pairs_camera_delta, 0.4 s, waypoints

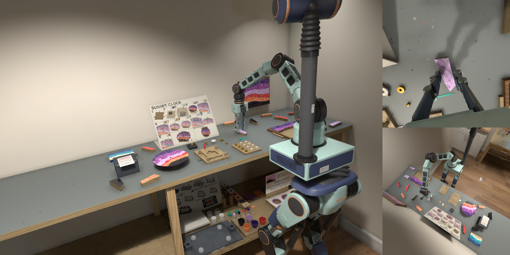R 338 8 1734, 10 94 33, 91 -22 36, 33. Base. Camera 648, -11 -94 -33

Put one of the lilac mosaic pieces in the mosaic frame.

position x=+0 y=-12 z=-4 rotation rx=-0.5 ry=+0.3 rz=-0.4 grip=-33 | base forward=+0 left=+0 turn_left=+0.0
